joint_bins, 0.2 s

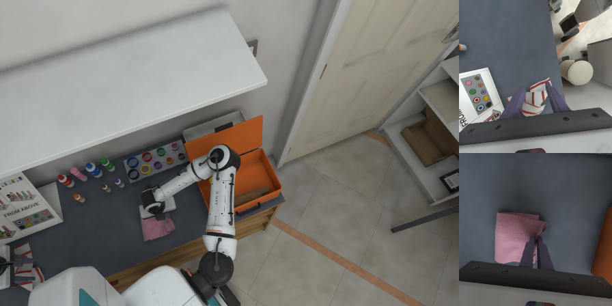R joints 97 47 -123 119 80 -63 96, 369 -208 20, 0 0 -100, -40 -92 0, 9. L joints 111 46 -121 94 104 -73 -71, 493 271 132, 0 0 -100, -92 40 0, 53. Torso joints 357. Base. Camera -14 -242 1281, 31 -26 -91, -65 -76 -1

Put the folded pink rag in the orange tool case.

128 128 128 128 128 128 128 14 128 128 128 128 128 128 128 106 128 128 128 128
